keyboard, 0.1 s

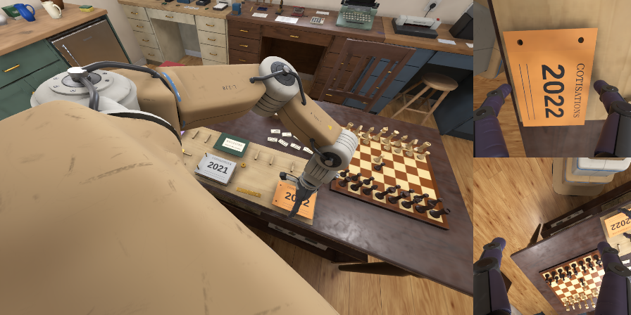R 394 283 -78, 0 100 0, -61 0 79, 126, tips 0 -74 146, 0 74 147. L 218 603 216, -1 100 0, 38 0 92, 118, tips 0 67 146, 0 -67 147. Base. Head 52 56. Camera 634, 0 83 56, 100 0 0

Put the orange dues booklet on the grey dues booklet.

L> x8 thumb 0 -6 1 index 0 6 0
